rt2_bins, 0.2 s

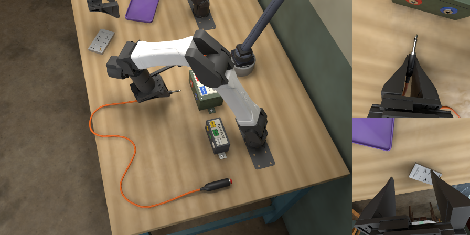R 400 -292 119, 3 4 -100, -1 100 4, 75. L 298 69 40, -26 0 -97, -2 100 0, 13. Camera 432 705 1051, -12 -46 -88, -97 26 -1

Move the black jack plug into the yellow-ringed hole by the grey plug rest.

0 128 128 128 128 128 128 0 127 137 125 128 131 126 227
